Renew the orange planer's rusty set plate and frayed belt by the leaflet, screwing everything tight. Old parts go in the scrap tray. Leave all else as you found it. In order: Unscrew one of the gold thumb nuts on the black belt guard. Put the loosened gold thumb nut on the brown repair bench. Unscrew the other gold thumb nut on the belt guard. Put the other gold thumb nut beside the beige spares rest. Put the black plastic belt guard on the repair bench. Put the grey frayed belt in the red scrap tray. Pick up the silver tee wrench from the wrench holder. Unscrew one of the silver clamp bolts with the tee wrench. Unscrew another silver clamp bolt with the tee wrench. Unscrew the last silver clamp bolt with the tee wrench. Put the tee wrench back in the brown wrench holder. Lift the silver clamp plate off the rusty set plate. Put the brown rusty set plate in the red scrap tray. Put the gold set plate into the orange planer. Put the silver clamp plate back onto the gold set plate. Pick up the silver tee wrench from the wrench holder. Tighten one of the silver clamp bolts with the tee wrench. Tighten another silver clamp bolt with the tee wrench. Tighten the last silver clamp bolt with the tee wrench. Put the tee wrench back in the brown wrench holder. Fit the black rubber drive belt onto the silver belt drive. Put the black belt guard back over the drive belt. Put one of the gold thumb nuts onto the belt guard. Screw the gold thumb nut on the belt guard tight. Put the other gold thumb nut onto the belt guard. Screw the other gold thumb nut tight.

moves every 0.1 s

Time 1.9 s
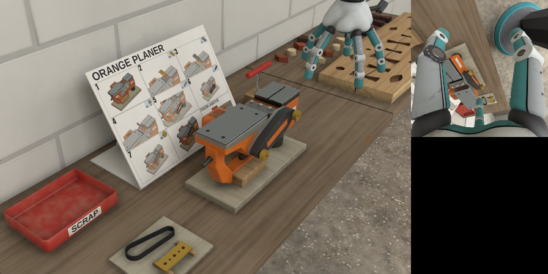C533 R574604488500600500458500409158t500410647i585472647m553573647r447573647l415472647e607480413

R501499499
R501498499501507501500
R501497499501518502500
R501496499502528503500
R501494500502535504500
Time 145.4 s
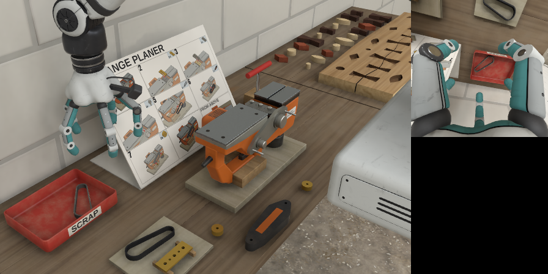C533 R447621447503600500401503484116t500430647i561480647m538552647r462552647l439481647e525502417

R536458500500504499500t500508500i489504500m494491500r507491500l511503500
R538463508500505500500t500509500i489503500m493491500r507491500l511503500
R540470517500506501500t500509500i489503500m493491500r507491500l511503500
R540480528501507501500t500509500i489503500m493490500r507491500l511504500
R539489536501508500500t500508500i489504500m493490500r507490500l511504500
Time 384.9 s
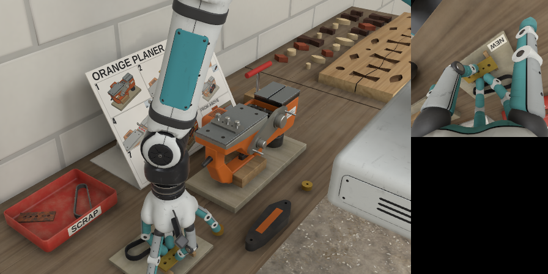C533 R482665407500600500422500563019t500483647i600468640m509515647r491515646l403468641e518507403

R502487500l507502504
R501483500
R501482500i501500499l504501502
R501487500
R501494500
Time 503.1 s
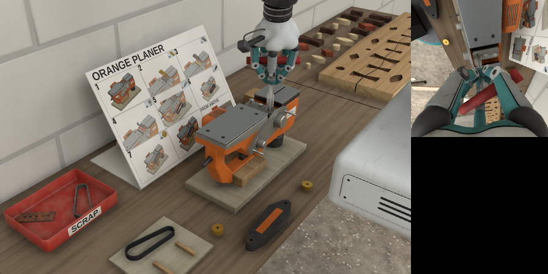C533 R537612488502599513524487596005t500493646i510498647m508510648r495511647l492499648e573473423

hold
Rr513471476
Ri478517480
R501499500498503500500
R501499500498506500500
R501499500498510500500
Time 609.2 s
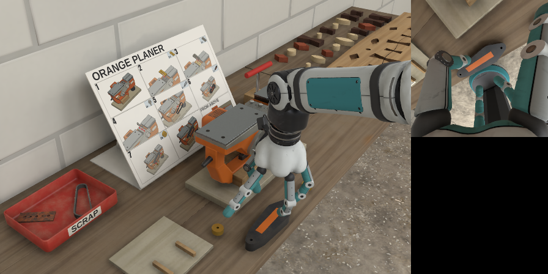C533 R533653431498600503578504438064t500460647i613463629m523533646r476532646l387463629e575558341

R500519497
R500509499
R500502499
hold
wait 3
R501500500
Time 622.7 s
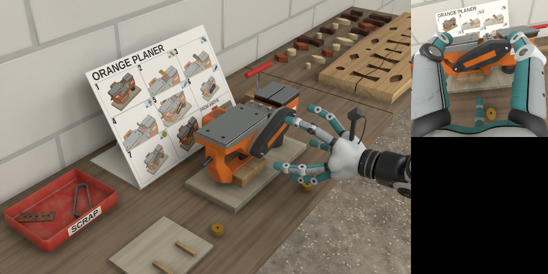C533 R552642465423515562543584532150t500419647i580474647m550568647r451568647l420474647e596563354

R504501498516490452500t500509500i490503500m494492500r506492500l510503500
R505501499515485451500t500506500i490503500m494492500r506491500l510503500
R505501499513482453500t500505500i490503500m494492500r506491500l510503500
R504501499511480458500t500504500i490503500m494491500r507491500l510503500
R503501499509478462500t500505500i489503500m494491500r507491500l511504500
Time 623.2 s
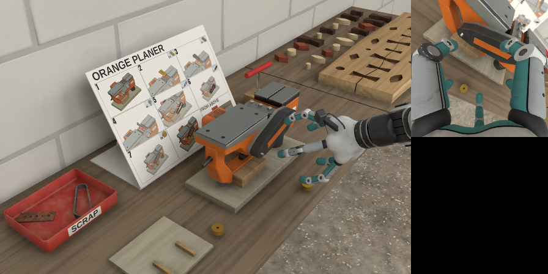C533 R554645464438560550572518567122t500429647i565479647m540555647r460554647l435479647e594557345

R503501499507476465500t500506500i489503500m493491500r507491500l511504500
R503502499505474466500t500508500i489504500m493491500r507491500l511504500
R503503499503472466500t500508500i489504500m493491500r507491500l511503500
R503503499501466465500t500508500i489504500m493491500r507490500l511503500
R504504500499461465500t500508500i489504500m493491500r507490500l511503500
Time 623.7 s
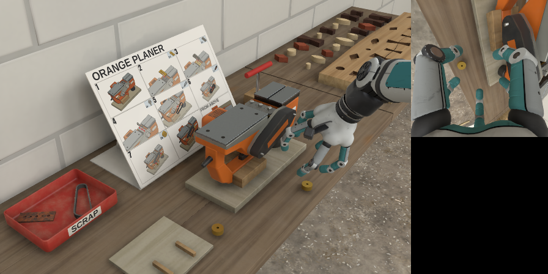C533 R556647464464589528522479595092t500440647i548484647m530542647r471541647l452484647e589560348

R505505500495457466500t500509500i489504500m493490500r507490500l511504500
R504507499492456469500t500510500i489504500m493490500r507490500l511504500
R503515499490460475500t500510500i489503500m493490500r507490500l511504500
R502522499489467481500t500511500i489503500m493491500r507491500l511504500
R502524498493481489500t500511500i489503500m493491500r504494500l511504500
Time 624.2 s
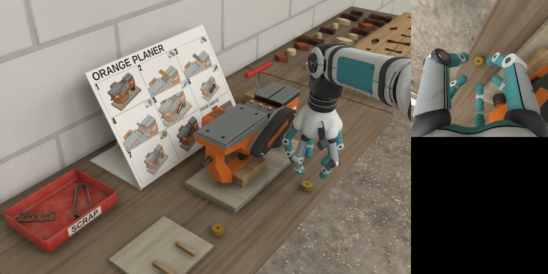C533 R559655464499600501449499586058t500456647i532489647m520528647r481527647l468490647e581573364

R500519498t500511500i494502500m496495500r503495500l506502500
R501510498500499500500t500511500i495502500m497495500r503496500l505501500
Rt500511500
Rt500505498i491503496m494492496r505493496l509503496
Rt500516492i476508486m485479486r515479486l525508486
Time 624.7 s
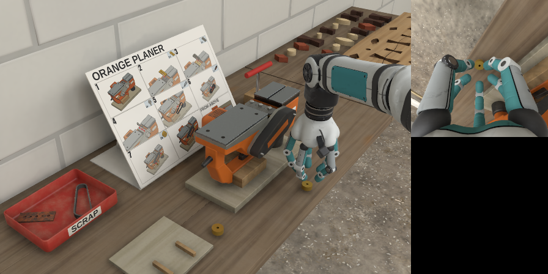C533 R559659464500600500447500585034t500471646i522493645m513519645r486519645l478493645e580576366

R500500499t500502500i501500500m501501500r499501500l499500500
R500506499t500506499i494502498m497495498r504495498l506502498
R500513499t500512495i488504493m493490493r507490493l512504493
R500518499t500497502i509497504m505508504r495507504l491497504
R500518500t500492504
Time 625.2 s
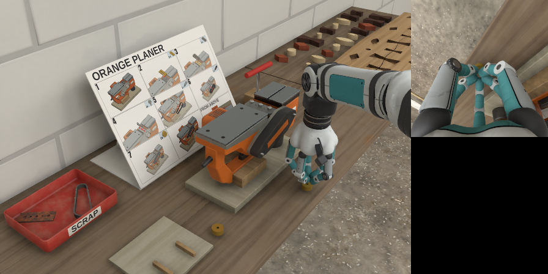C533 R559665464500600500447500585011t500484641i510496640m507510640r493510640l490496640e580577367

R500515499
R500511499l493498502
R500505499
R500501499
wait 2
Rt500502500i498501500m499498500r501498500l502501500
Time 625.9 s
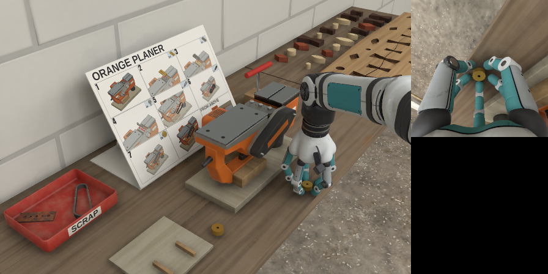C533 R559670464500600500447500585038t500473647i526492647m516522647r485521647l474491646e579578368

Rt500505500i495502500m497495500r503496500l504502500
Ri495502500r503496500l504502500
Rt500505500i494502500m497495500r503496500l505501500
Rt500505500i494502500m496495500r503496500l505501500
Rt500505500i494502500m496495500r503496500l505501500
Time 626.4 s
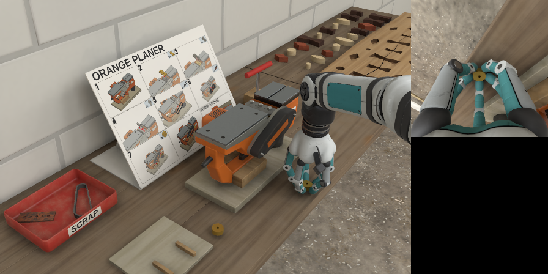C533 R559670464500600500447500585025t500479647i519494647m512516647r488517647l480493647e579578368

Rt500503500i494502500m496495500r503495500l505502500
Rt500502499i497501498m498497498r502498498l502501499
Rt500507496i490503494m494491494r506492494l508503495
Rt500512493i484505489m490486489r510487490l515505490
Rt500514492i481506488m488484488r512484489l518506489
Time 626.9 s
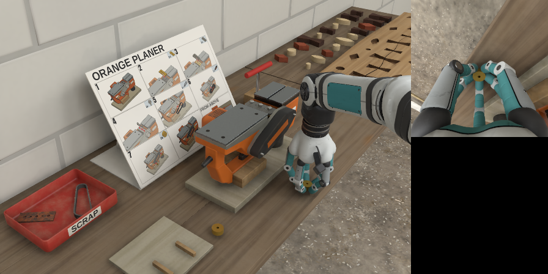C533 R559670464500600500447500585020t500481646i517495647m510514647r489515646l482494646e579578368

hold
Rm489484489
Ri482504489m490484489
hold
R500497499
R500490499
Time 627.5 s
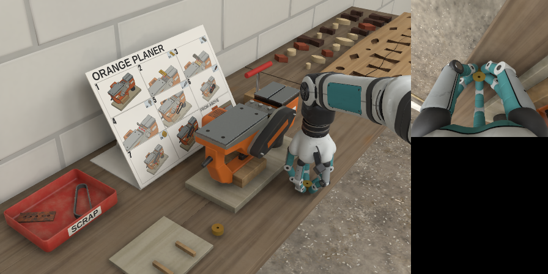C533 R559670464500600500447500585020t500482646i517496646m510514647r489515646l483493646e580578368

R501480499501499501500
R503470500505497505500i482503490l516507490
R504465501510493511500
R506470502515489516500
R507479503518487519500
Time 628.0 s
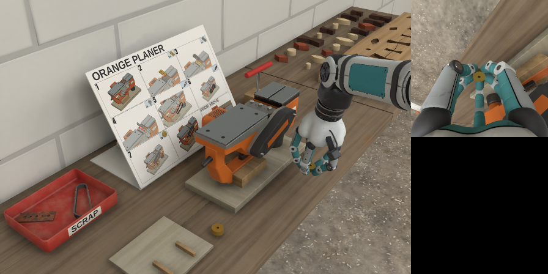C533 R560656465485598513440481578020t500482646i517495646m510514647r489515646l482494646e585568360

R507484504521487519500
R507485504522487518500
R507487504522489516500
R507488504522490515500
R506488503522491514500
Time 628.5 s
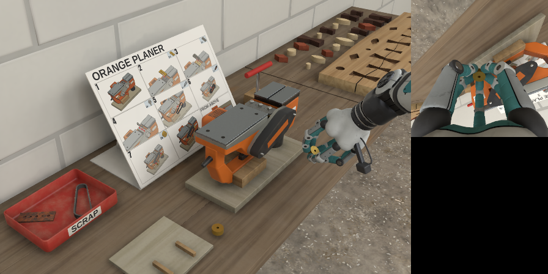C533 R562649468451577540439436547020t500482646i517495646m510514647r490515646l482494646e594560349

R507489503522492514500
R506489504523492514500
R506489504524493513500
R506488505526494513500
R506486505528495514500
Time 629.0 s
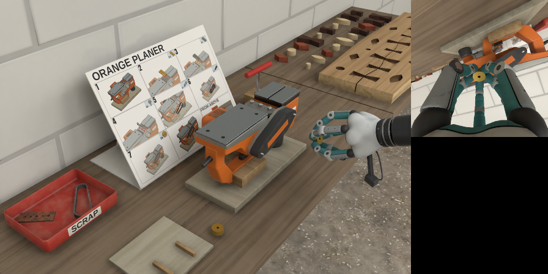C533 R564642471429541557454411507020t500482646i517495647m510514647r490515646l482494646e600561350

R504487507528496514500r510484490
R498488510527497512500
R493490514524499510500
R488494514515499506500
R486497511
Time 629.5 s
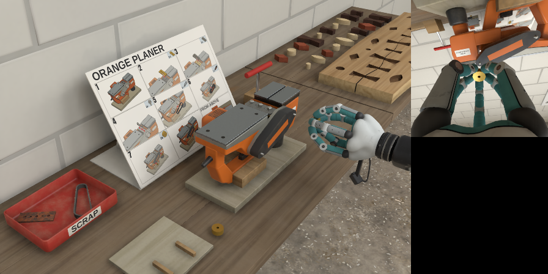C533 R563636478422501563472410467020t500482646i517495647m510514647r489514646l482494646e602570361

R490498505
hold
hold
R500498499
R495498503501500500500
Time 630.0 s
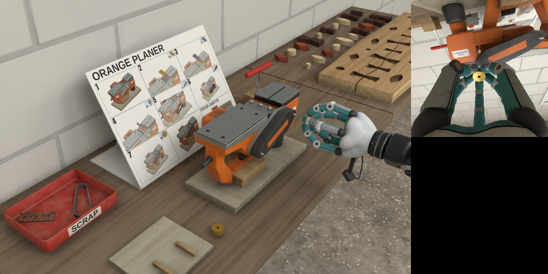C533 R560636480422500563472410466020t500482646i517495647m510514647r489514646l482494646e601571362

R489499507
R487499508
R489499507
R492498505501500500500
R495498503
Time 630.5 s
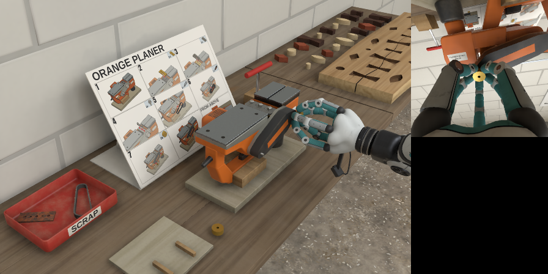C533 R554636484422499563472411465020t500482646i517495647m510514647r489514646l482494646e598573365

hold
hold
hold
R499498499500501500500
R498498500498502501500
R498498500486501511500
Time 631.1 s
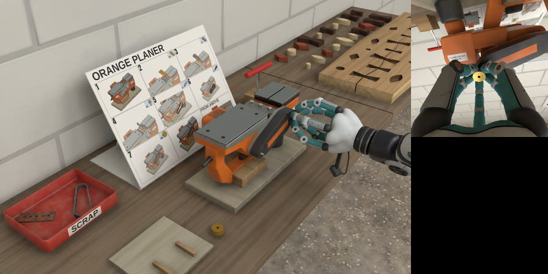C533 R554636484423500564474409469020t500481646i517495646m510513647r489514646l482494646e598573364

R498499500472500523500
R499499500464500531500
R499499500461500534500
R498499500459500534500m487486490l517504491
R498499500459500534500
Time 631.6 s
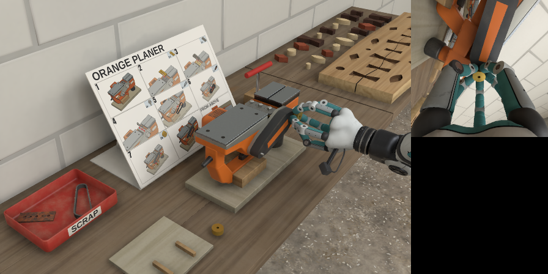C533 R554636484423500564528411535020t500482646i516493646m512512646r490515646l482496646e598573364

R498499500460500534500i483507490m486487489l518501490
R498499500460500534500
R498499499459500534500
R498499499459500534500
R498499499460500535500i484507490m486488489r509483489l518501490
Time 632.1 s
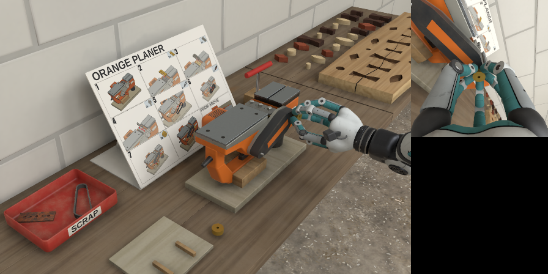C533 R554635485423500564564486576020t500482646i516494646m511513646r489515647l482495646e598572364

R498499499460500535500
R498499499460499534500
R498499499460499534500
R498499499459500534500
R498499499459500534500
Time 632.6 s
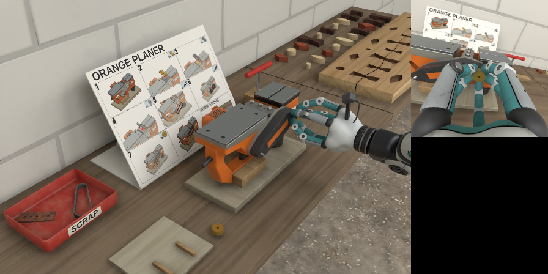C533 R554636485423501564544574552020t500482646i517496646m508515646r488514646l483492646e598573364

R498499498460500534500i483503490m490485490r512485489l517506490
R498499498460500535500
R497498498460500535500l516507490
R498498498460500534500
R498498499460499534500i482502491l516507491
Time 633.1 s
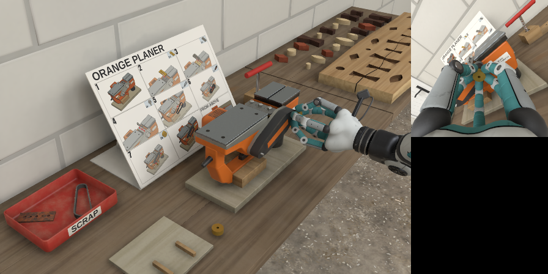C533 R554636485423500564486598483020t500482646i517496646m509514646r489514646l483493646e598573364

R498498499459499535500
R498498499459500535500
R498498499460500534500
R498497499460500534500
R498497499460500534500i482503490r511486490
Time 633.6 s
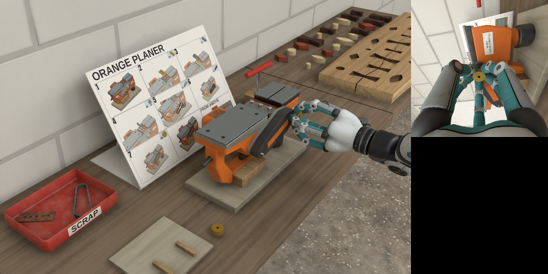C533 R554636485423500564440537428020t500481646i517495647m510514646r489514646l483493646e598573365

R498498499460500534500
R499498499460500534500
R499498499461500533500
R499498500463500532500
R499498500473500523500
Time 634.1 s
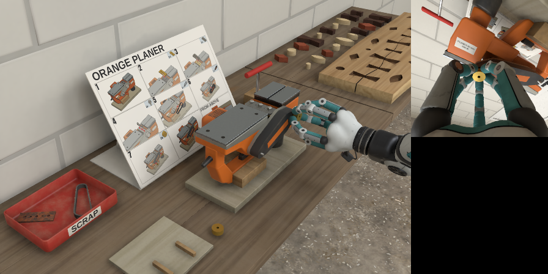C533 R554636484423500564445449434020t500481646i517495647m510514646r489514646l483494646e598573364

R499498500487500511500
hold
hold
R499498500501500499500t500510495i487502493m493489493r508489493l512505493
R499498500502500499500t500503498i496501498m498497498r502497498l504501498
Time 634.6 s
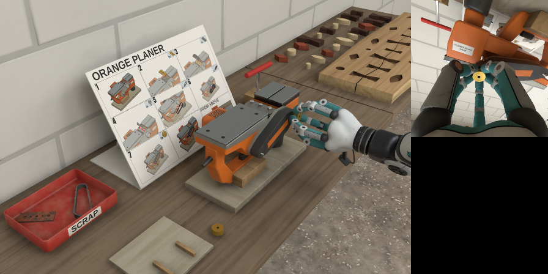C533 R554636484423500564447443437020t500481646i517495647m510514646r489514646l482493646e598572364

R499498500502500499500t500499500i501500500m500501500r500501500l499500500
R499499500503500497500
R499498500509500492500t500499500i500499500m500501500r500501500l499500500
R499498499517500487500t500499500i500499500l499500500
R499498499526500479500t500497500i502498500m502502500r498502500l497499500
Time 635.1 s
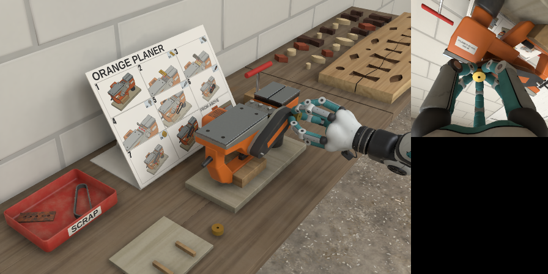C533 R554636485423500564440464428024t500479647i519494647m511516647r488516647l480493646e598573364

R500499499533500473500i502498499m502502499
R501498498537500469500
R501499498539500467500i502499500m501501500l500501500
R500499498540500466500i502500500m502501500l500501500
R500499499540500467500r500501500
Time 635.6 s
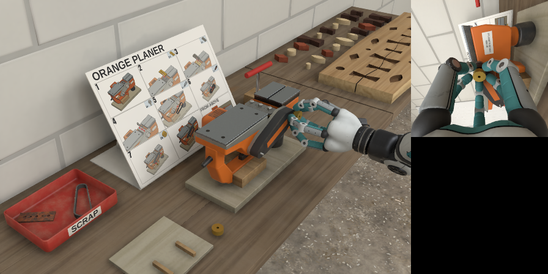C533 R554636485423500564445552434030t500477647i522493646m513518646r487518647l478493646e598573364

R501498499540500467500m501501500
R501498498540500467500
R501498498540500466500
R500499498540500466500l499500500
R500499499540500467500
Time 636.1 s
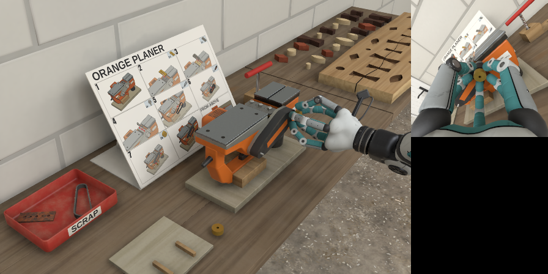C533 R554636484423500564496600495031t500477647i522493646m514519646r487519647l478493646e598572364

R500499499540500467500
R501498498540500467500
R501498498540500466500
R501499498540500466500
R500499499540500467500
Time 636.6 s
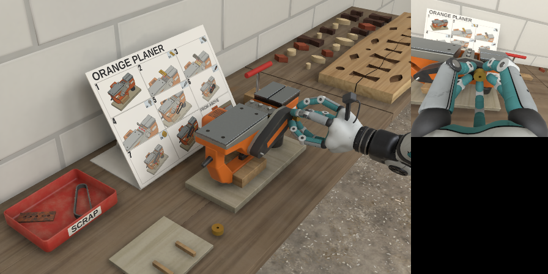C533 R554636484423500564546569555031t500477647i522493646m514519646r487519647l477493646e598572364

R500499499540500467500
R500498498540500466500
R500498498540500466500
R501498498540500467500
R501499499540500467500
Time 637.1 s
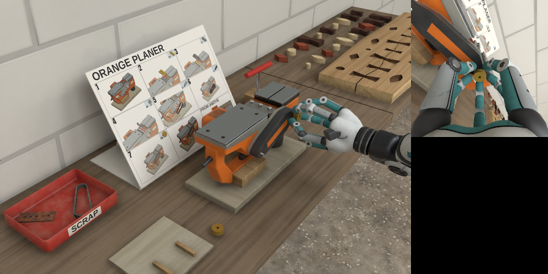C533 R554636484423500564561471574031t500477647i522493646m514519646r487519647l477493646e598572364

R501499499540500466500
R500498498540500466500
R500498498540500466500
R500499498540500467500
R501499499540500467500
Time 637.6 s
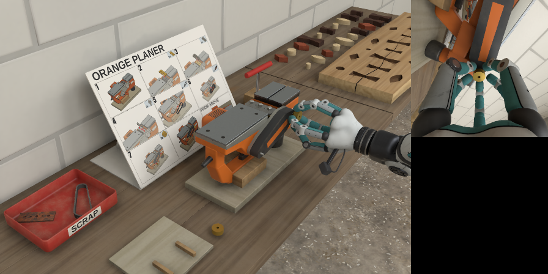C533 R554636484423500564520405524031t500477647i522493646m514519646r487519647l477493646e598572364

R501498499540500466500
R501498498539500467500
R500498498537500469500
R500499498526500478500
hold
